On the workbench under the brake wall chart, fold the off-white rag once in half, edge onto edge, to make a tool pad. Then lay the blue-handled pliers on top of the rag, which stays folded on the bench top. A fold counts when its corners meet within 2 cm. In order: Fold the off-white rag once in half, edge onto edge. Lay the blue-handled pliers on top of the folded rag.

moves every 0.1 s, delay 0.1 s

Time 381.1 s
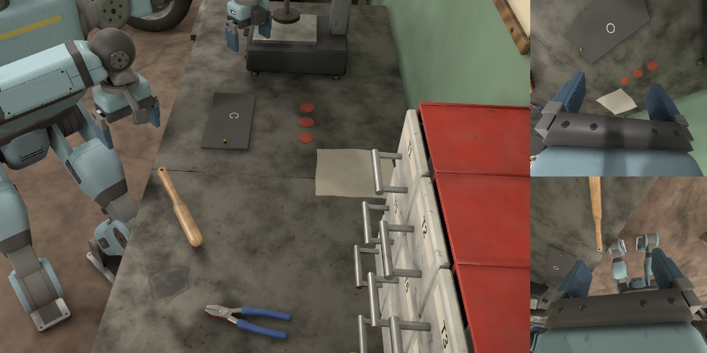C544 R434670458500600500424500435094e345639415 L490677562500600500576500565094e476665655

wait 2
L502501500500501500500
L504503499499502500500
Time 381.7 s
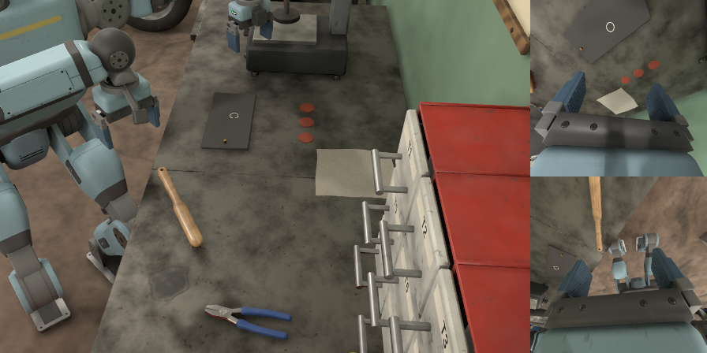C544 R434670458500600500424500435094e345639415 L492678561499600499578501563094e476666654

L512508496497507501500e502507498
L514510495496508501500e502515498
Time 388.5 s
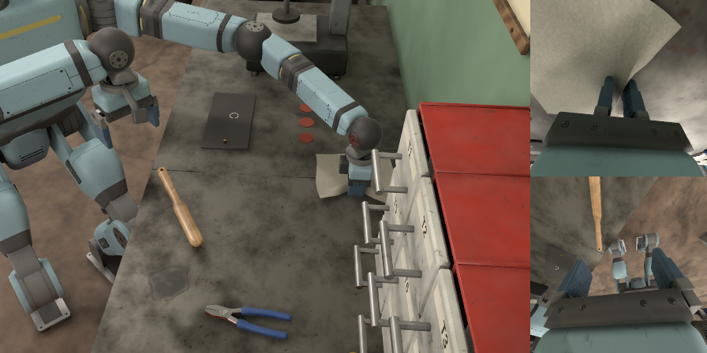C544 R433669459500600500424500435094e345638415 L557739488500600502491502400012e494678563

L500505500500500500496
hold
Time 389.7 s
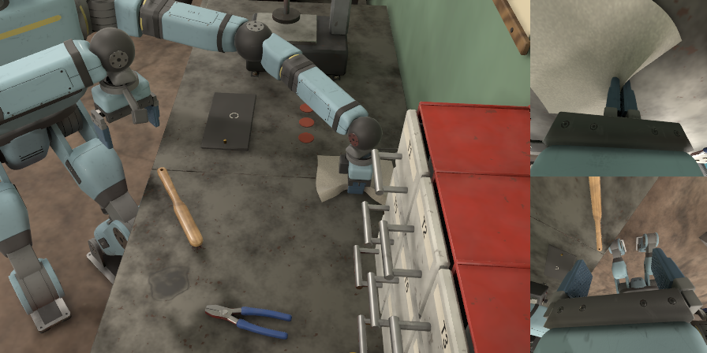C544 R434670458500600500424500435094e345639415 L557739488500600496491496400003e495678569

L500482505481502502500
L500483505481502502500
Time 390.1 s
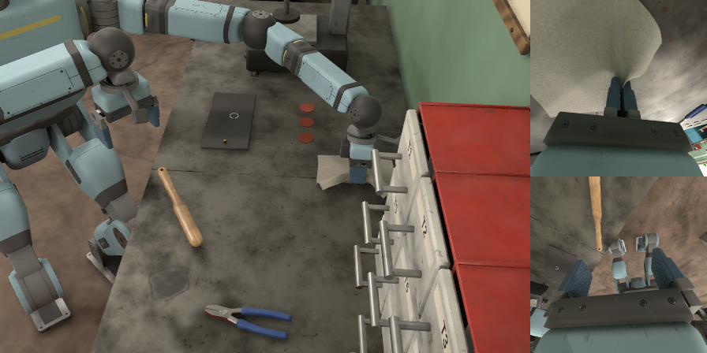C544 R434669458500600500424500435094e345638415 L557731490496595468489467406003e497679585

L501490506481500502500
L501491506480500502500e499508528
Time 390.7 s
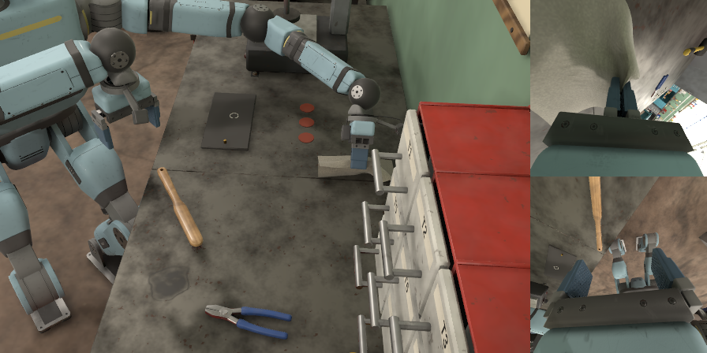C544 R434669458500600500424500435094e345639415 L558725495492572431492430429003e495686603

L502498510482500502500
L501501511486500502500
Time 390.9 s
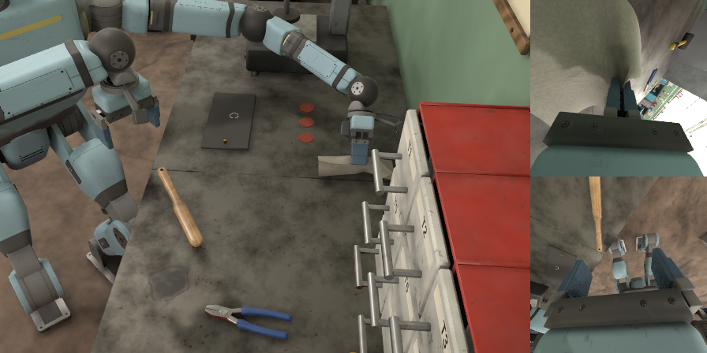C544 R434669458500600500424500435094e345639415 L558724497491561421493421439003e494689607

L501504512491500501500
L501508513502500500500
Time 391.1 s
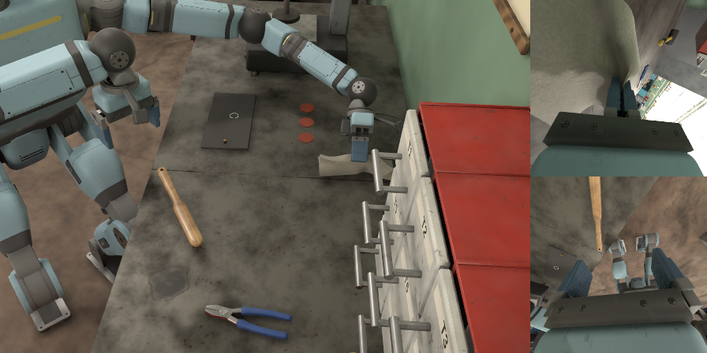C544 R434670458500600500424500435094e345639415 L559725499491553416494415447003e493691610

L502512513513500498500
L502512511518501498500
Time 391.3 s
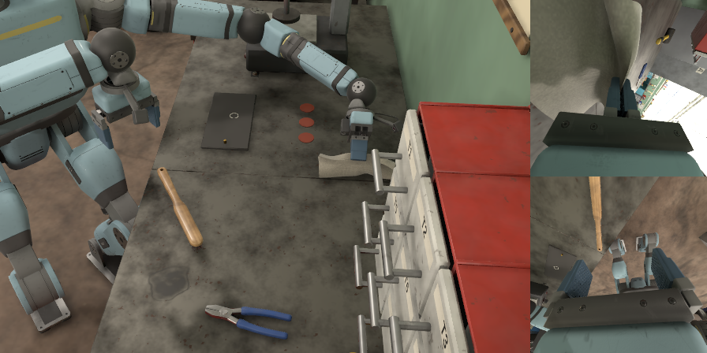C544 R434670458500600500424500435094e345639415 L559727502491557418494418443003e493690610

L501512508520500498500
L500512506520500498500
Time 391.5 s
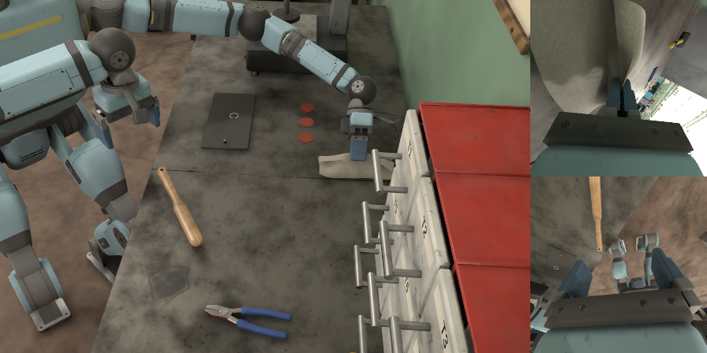C544 R434670458500600500424500435094e345639415 L560729504491568427492427432003e494687609

L500510505519500498500e506486486
L501509505519500498500
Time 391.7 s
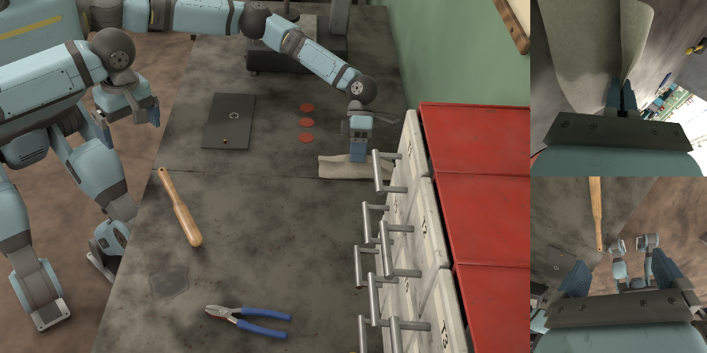C544 R434670458500600500424500435094e345639415 L559732506493578438491438422003e495684606

L501508504519500497500
L500508503519500498500
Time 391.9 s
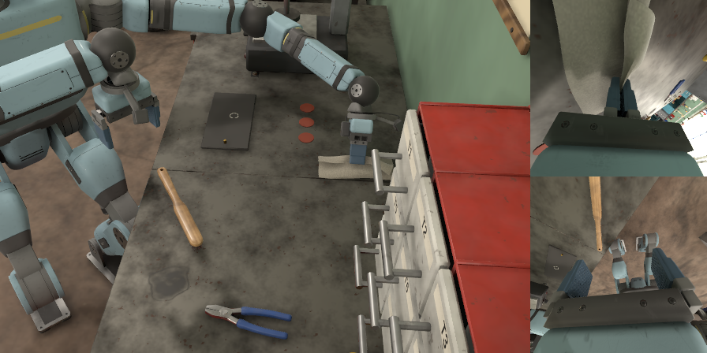C544 R434669458500600500424500435094e345638415 L560734507494586450490449414003e496682603

L500506503519500498500
L500505503519500498500
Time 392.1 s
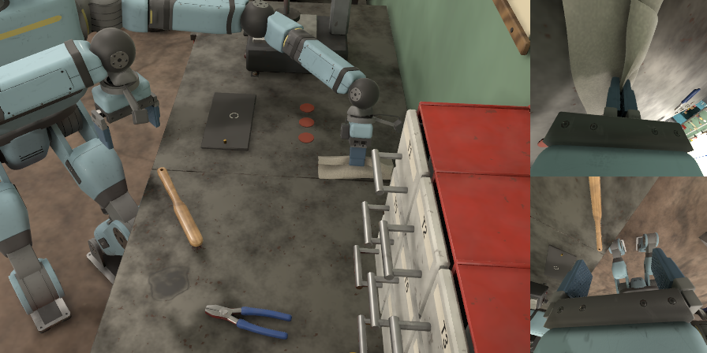C544 R434670458500600500424500435094e345638415 L560735507495593463490462408003e496681599

L501504503519500498500
L500503502517500498500
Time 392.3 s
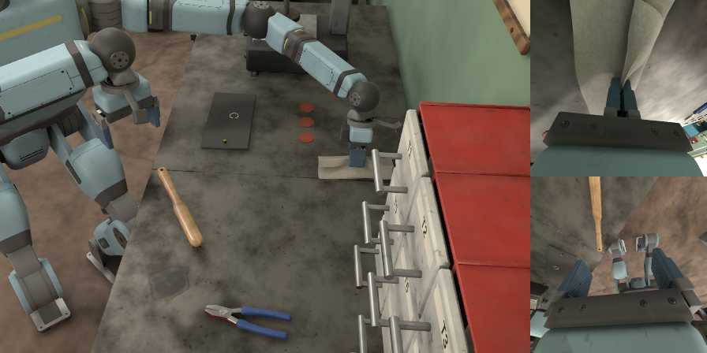C544 R434670458500600500424500435094e345638415 L560736508497597476489476404003e497679594

L500503502514500498500
L500502501508500499500
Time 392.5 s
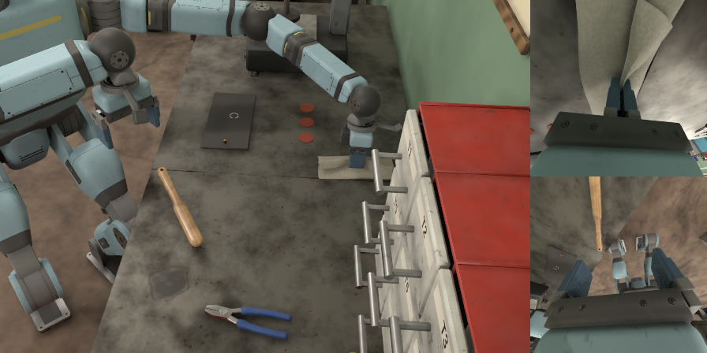C544 R434670458500600500424500435094e345638415 L560737509499599488489488401003e497678590

L500501500503500500500
hold
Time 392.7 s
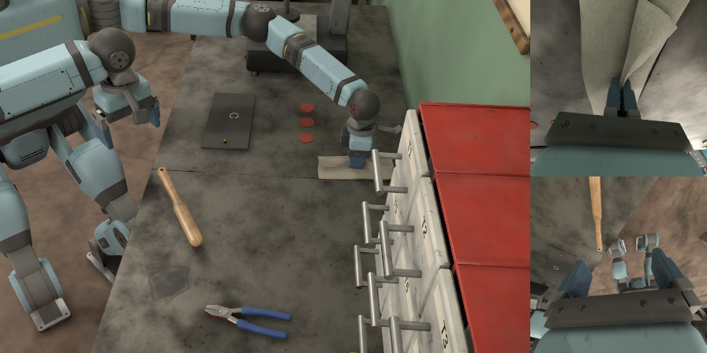C544 R434670458500600500424500435094e345638415 L560737509499600493489493401003e497678589

hold
hold
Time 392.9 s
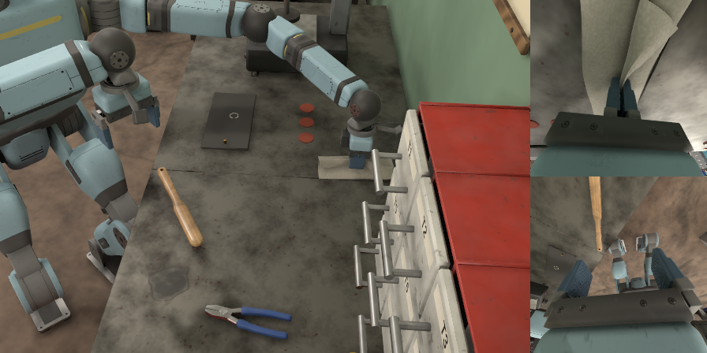C544 R434670458500600500424500435094e345638415 L560737509499600493489493401003e497678588

hold
hold
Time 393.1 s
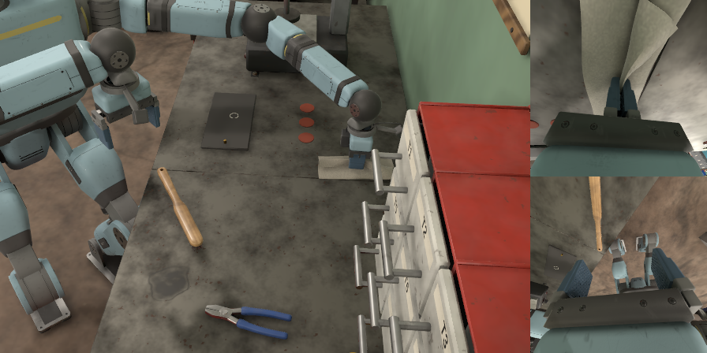C544 R434670458500600500424500435094e345638415 L560737509499600493489493401003e497678588

hold
L500500500500500500540
L500500500500500500540
L500500500500500500540
L500500500500500500540
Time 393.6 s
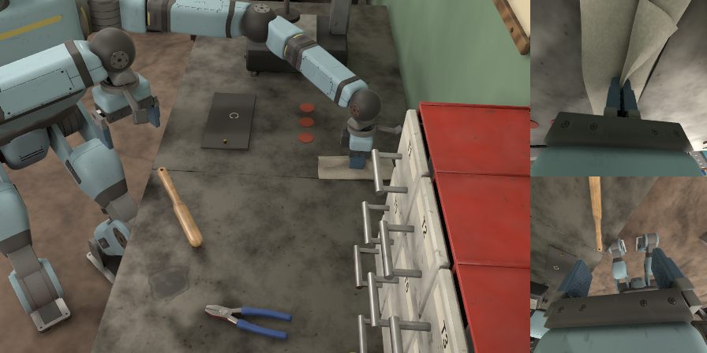C544 R434670458500600500424500435094e345639415 L560737509499600493489493401022e497678589

L500500500500500500533
hold
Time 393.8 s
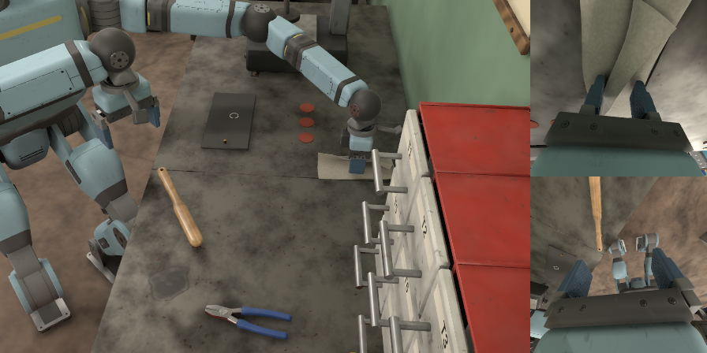C544 R434670458500600500424500435094e345639415 L560737509499600493489493401051e497678589

hold
hold
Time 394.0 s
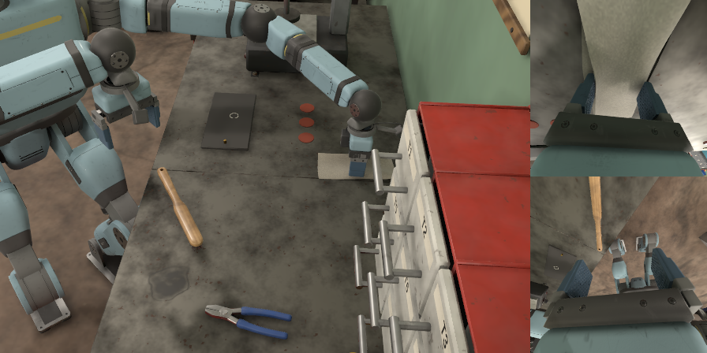C544 R434670458500600500424500435094e345639415 L560737509499600493489493401065e497678589

hold
hold
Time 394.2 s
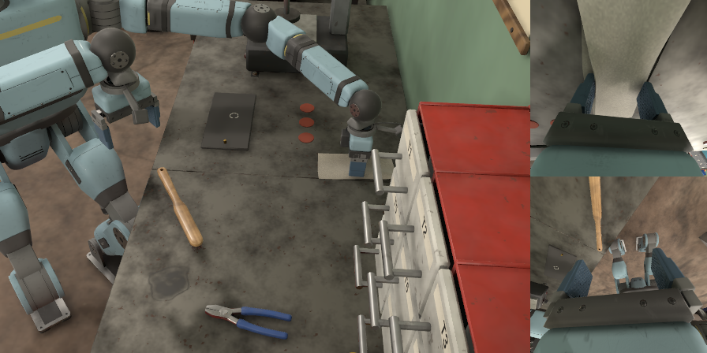C544 R434670458500600500424500435094e345639415 L560737509499600493489493401065e497678589

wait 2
L500489502
L500478504
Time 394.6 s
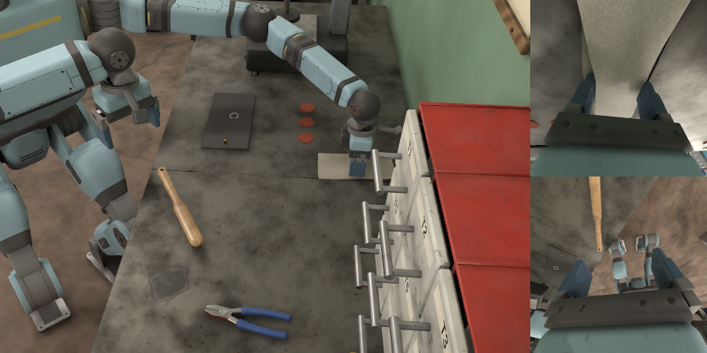C544 R434670458500600500424500435094e345639415 L560736509499600493489493401065e497677589

L500472505500500499500e501486509
L501473504500500497500e501485509
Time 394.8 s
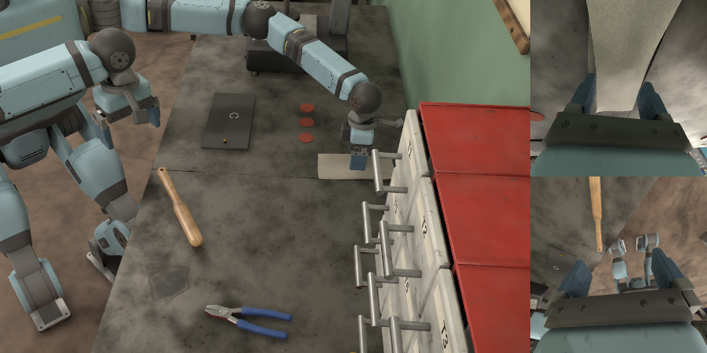C544 R434670458500600500424500435094e345639415 L560730510500600493489493401065e498675591

L502475502500499491500
L503477502501498485500
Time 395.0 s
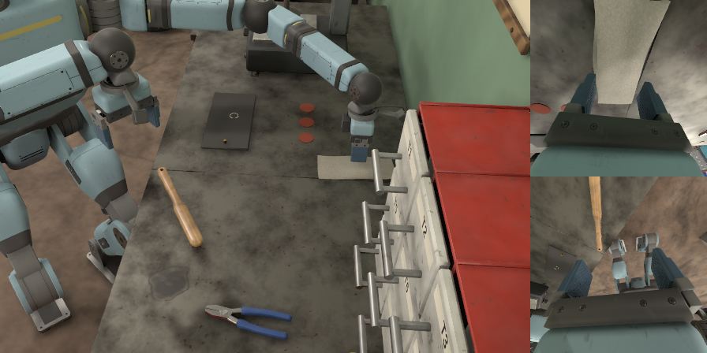C544 R434670458500600500424500435094e345639415 L560724511506600493489493401065e498672594

L503478501501498483500
L503477500500498483500
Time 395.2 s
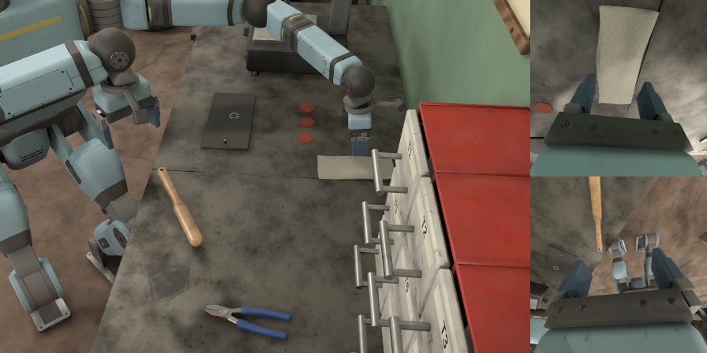C544 R434669458500600500424500435094e345639415 L561719511519598494490496401065e498669597

L503478500500498482500
L503478501500498482500
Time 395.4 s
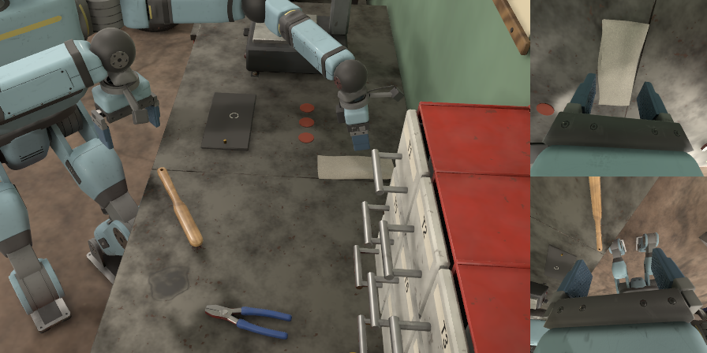C544 R434670458500600500424500435094e345639415 L562714511532594494491497400065e497668601

L503478500500498483500
L503477501500498483500
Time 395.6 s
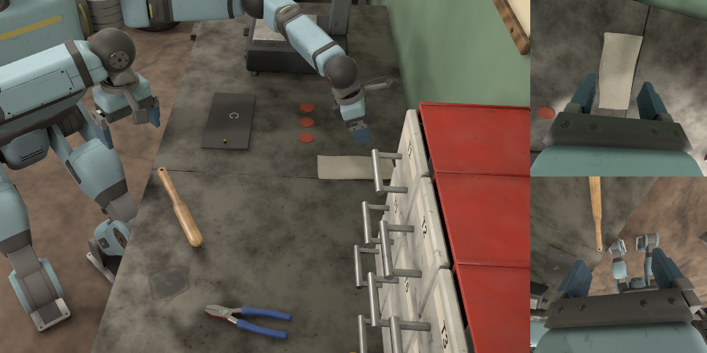C544 R434670458500600500424500435094e345639415 L562709511545589495492498400065e497666603

L502478501501499484500
L502481500501499486500
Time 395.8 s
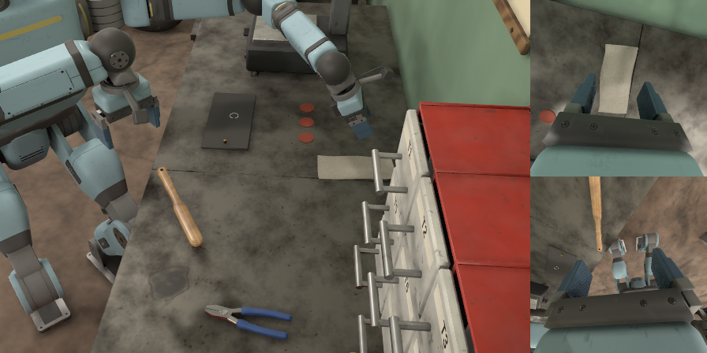C544 R434670458500600500424500435094e345639415 L563704511555583495493499400065e497665605

L502489500500499492500
hold
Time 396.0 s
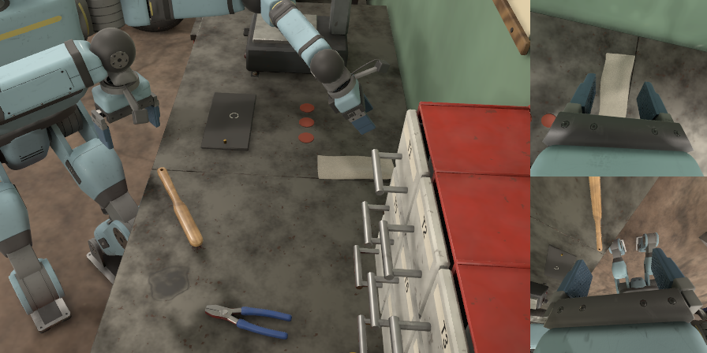C544 R434669458500600500424500435094e345639415 L563701511561579496494500400065e497665606

L500501500
L500501500500500500500
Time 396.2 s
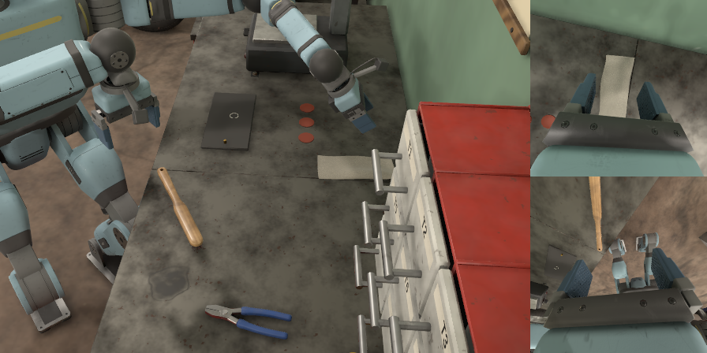C544 R434670458500600500424500435094e345639415 L563701511561579496494500400065e497665606

R499500499 L498501498500500500516e500497499
R494500495 L493502489e501496492
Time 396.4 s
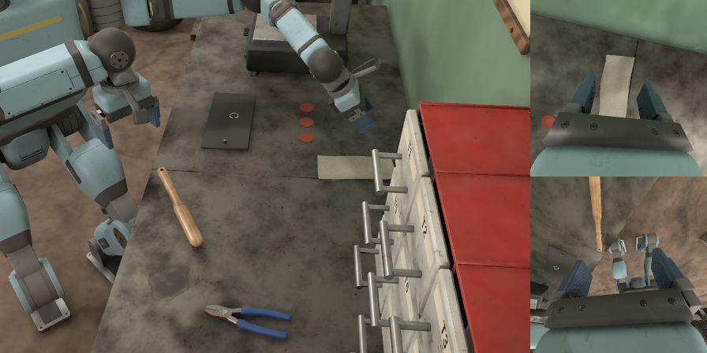C544 R434669458500600500424500435094e344639415 L563702511561579496494500400065e497664606

R488500490 L487503477500501500500
R485500487 L480505466
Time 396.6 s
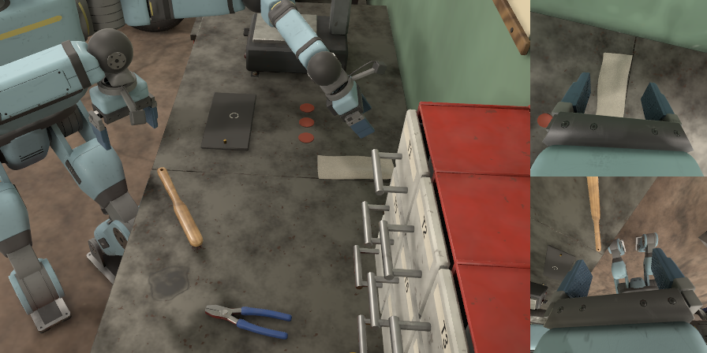C544 R431670456500600500424500435094e342639413 L560702506561579496493500400081e497664602

R485500486 L475507459500502500500
R485500487 L473508455500503500500
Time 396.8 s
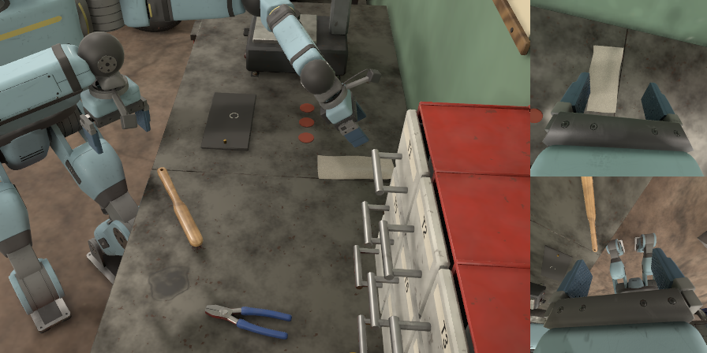C544 R428669453500600500424500435094e338639411 L555704497561579495492500400081e498664596

R486500488 L473508455
R486500487 L473508455500502500500e499499463
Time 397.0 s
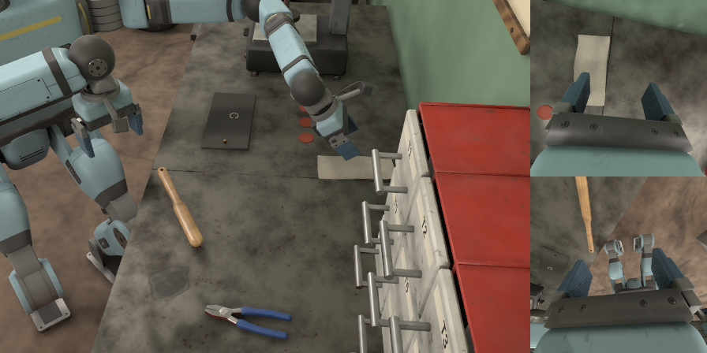C544 R425669451500600500424500435094e335640409 L549706488561579494490500400081e498665588

R485501487 L473508455500503500500
R485500487 L473507455
